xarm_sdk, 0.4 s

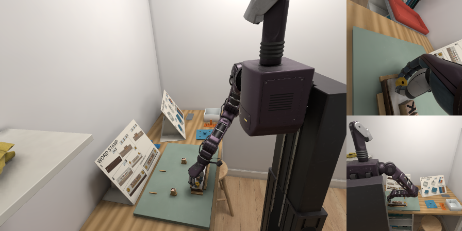R 293 -119 67, 0 1 -100, 87 49 0, 16, tips 12 24 104, 20 51 105, 5 54 105, -9 35 47, -18 35 43. Base. Camera 324 617 835, 6 -89 -45, -99 -1 -11
arm.set_servo_cartesian([292.8, -118.7, 66.9, -179.9, -0.4, 119.5])
arm.set_gripper_position(170)
arm.move_thumb(11.5, 23.6, 104.5)
arm.move_index(19.6, 50.9, 105.2)
arm.move_middle(4.9, 53.7, 105.1)
arm.move_ring(-8.7, 35.0, 47.5)
arm.move_little(-18.2, 34.9, 42.7)
base.move(0.0, 0.0, 0.0)

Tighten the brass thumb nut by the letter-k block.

arm.set_servo_cartesian([293.6, -119.9, 66.8, -180.2, 0.1, 66.2])
arm.set_gripper_position(11)
arm.move_thumb(15.9, 48.3, 95.5)
arm.move_index(18.2, 41.1, 101.7)
arm.move_middle(4.9, 43.1, 100.1)
arm.move_ring(-8.7, 36.0, 46.5)
arm.move_little(-17.9, 34.9, 42.5)
base.move(-0.1, 0.0, 0.0)
